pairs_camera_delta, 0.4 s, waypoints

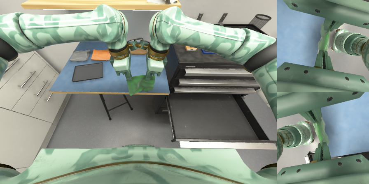R 43 -67 426, -16 52 84, -1 -85 53, 4. L -42 -68 424, 16 53 83, -1 84 -54, 5. Base. Head 0 58. Camera 1302, 0 -53 -85

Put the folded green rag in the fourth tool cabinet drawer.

R: position x=+0 y=+0 z=+0 rotation rx=+0.0 ry=+0.0 rz=-0.1 grip=-4 | L: position x=+0 y=+0 z=+0 grip=+2 | base forward=-52 left=-27 turn_left=+0.1
